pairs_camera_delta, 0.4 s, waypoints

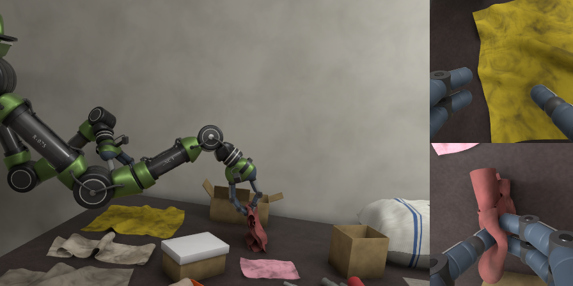R 95 194 1047, 18 98 12, -98 17 13, 0, tips 0 -10 146, 12 7 147, -12 7 146. L -302 121 1244, 55 83 10, -25 28 -92, 54, tips 0 36 146, 12 -35 147, -12 -35 147. Camera 444, 8 -99 -14

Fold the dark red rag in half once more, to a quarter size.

R: position x=-50 y=+25 z=+8 rotation rx=-0.1 ry=-0.4 rz=+0.7 thumb thumb_x=+0 thumb_y=+1 thumb_z=+0 index index_x=+0 index_y=+0 index_z=+0 middle middle_x=+0 middle_y=-1 middle_z=-1 | L: position x=-1 y=+0 z=-1 grip=+1 thumb thumb_x=+0 thumb_y=+0 thumb_z=+0 index index_x=+0 index_y=-1 index_z=+0 middle middle_x=+0 middle_y=-1 middle_z=+0
